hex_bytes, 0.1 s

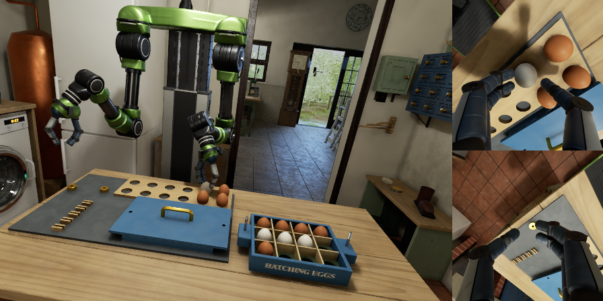R -555 321 868, -9 99 -11, 64 14 76, 25, tips 0 -22 145, 12 20 146, -12 20 146. L -26 435 887, 4 100 -5, 63 -7 -77, 42, tips 0 30 145, 12 -29 147, -12 -29 147. Base. Camera 501, 4 32 95, 99 -12 0

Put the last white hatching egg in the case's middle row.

800800800800800800CCA800800800800800800800800800800800800800800800AB1800800800800800800800800800800800800
